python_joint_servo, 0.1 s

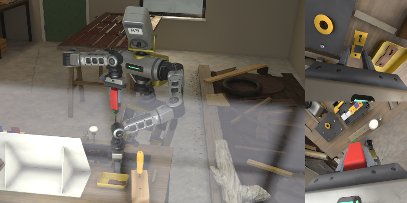R joints 100 8 -80 103 -77 99 93, 328 40 271, 0 0 -100, 6 -100 0, 42. L joints 74 34 -94 73 81 -74 -16, 519 204 12, 0 0 -100, 84 55 0, 36. Torso joints 402. Base. Camera 1733 1149 1027, -78 -49 -39, -55 84 3
right.servo_j([1.748, 0.141, -1.395, 1.798, -1.351, 1.725, 1.628])
right.gripper.move(0.042)
left.servo_j([1.298, 0.588, -1.648, 1.277, 1.415, -1.289, -0.272])
left.gripper.move(0.036)
torso.move(0.402)
base.move(0.000, 0.000, 0.000)

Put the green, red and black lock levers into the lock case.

right.servo_j([1.749, 0.141, -1.393, 1.797, -1.349, 1.726, 1.628])
right.gripper.move(0.032)
left.gripper.move(0.000)
